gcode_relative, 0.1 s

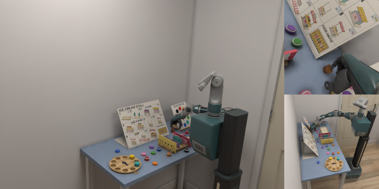R 628 -250 46, 8 -13 -99, 83 55 0, 26, tips 15 18 124, 15 76 126, 7 44 70, -10 42 61, -21 39 55. Base. Camera -872 1117 910, 79 -54 -28, -55 -83 4

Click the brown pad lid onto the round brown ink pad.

G91 G1 X0.2 Y0.0 Z-8.8 A0.0 B0.0 C0.0 S26.7
